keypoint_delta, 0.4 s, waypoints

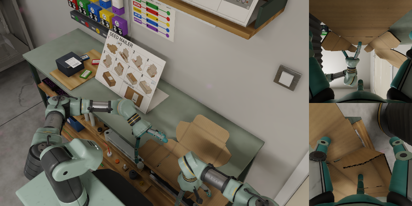R 147 1096 542, 7 99 7, -98 5 21, 142, tips 0 -83 146, 71 41 146, -72 42 146. L 16 1048 721, 63 52 -58, 39 43 81, 142, tips 0 108 128, 94 -54 130, -94 -54 130. Base. Camera 1106, 0 72 69, 100 0 0

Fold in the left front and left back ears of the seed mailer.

R502508501488502496504498492t500506502i500500500m506496503 L528505478495505503497508501t500488510i490506508m510506507 B500500500
